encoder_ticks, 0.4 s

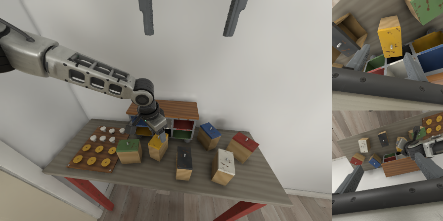R joints 154 3 -115 70 -25 100 -122, 341 16 526, 0 0 -100, 0 100 0, 110. L joints 117 31 -126 114 96 -54 36, 421 100 173, 16 -10 -98, 65 76 3, 72. Torso joints 486. Base. Camera 125 14 531, 78 12 -62, 16 -99 0
3806,2079,744,2842,1768,3190,662,110,3375,2396,616,3342,3136,1430,2459,72,486,0,0,2048

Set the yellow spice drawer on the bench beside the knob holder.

3806,2080,745,2840,1768,3191,662,110,3328,2383,622,3321,3036,1431,2759,72,485,0,0,2048
